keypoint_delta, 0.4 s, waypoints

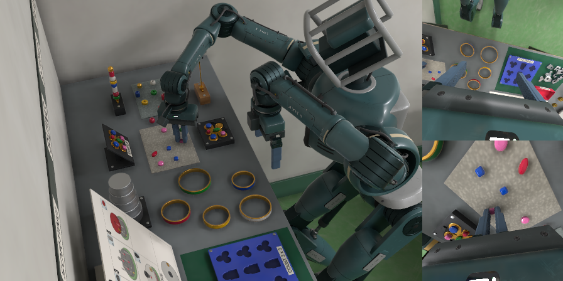R -165 1208 1346, 1 100 0, -98 1 22, 12. L 75 997 1063, 0 100 0, 26 0 -97, 110. Base. Camera 1227, -4 67 74, 100 6 0

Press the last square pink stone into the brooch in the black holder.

R506482503489501503512500497 B500500500
